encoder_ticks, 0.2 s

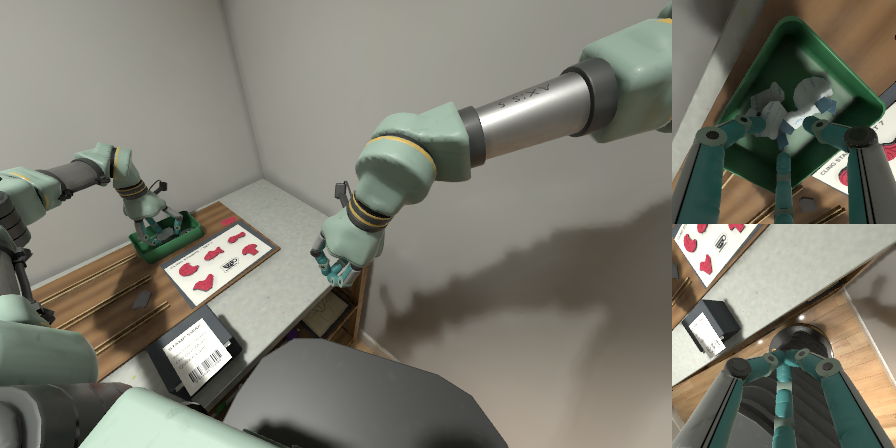R joints 128 7 -109 118 -75 51 -8, 335 102 200, -1 33 -94, 3 -94 -33, 0, tips 0 -7 146, 7 4 147, -6 4 147. L joints 104 73 -120 59 -107 94 -92, 426 672 49, 0 1 -100, 68 -73 -1, 49, tips 0 33 147, 28 -16 146, -28 -17 146. Torso joints 295. Base. Camera 105 27 536, 71 21 -67, 28 -96 0
3503,2132,804,3386,1190,2633,1959,0,0,-7,146,7,4,147,-6,4,147,3237,2882,685,2714,833,3116,999,49,0,33,147,28,-16,146,-28,-17,146,295,0,0,2048

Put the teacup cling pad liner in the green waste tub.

3503,2132,804,3386,1190,2632,1960,0,0,-4,145,2,2,144,-1,1,144,3288,2897,680,2759,790,3162,1012,49,0,33,146,29,-16,147,-28,-16,146,295,0,0,2048
